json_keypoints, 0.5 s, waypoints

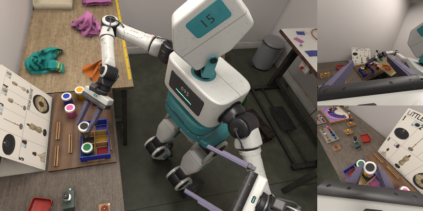R 529 -177 164, 65 24 -72, 35 -94 0, 49. L 353 295 424, 39 -92 -7, -83 -39 40, 128. Base. Camera 646 393 1042, -42 -45 -79, -81 57 10
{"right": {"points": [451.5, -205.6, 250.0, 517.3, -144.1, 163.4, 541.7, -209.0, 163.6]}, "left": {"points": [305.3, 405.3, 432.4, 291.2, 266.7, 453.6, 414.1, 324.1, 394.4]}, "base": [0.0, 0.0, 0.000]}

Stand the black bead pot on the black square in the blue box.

{"right": {"points": [451.1, -206.1, 227.8, 518.1, -147.3, 141.5, 540.3, -206.6, 141.5]}, "left": {"points": [305.0, 405.4, 432.4, 290.9, 266.8, 453.7, 413.8, 324.1, 394.5]}, "base": [-0.2, 0.0, 0.000]}
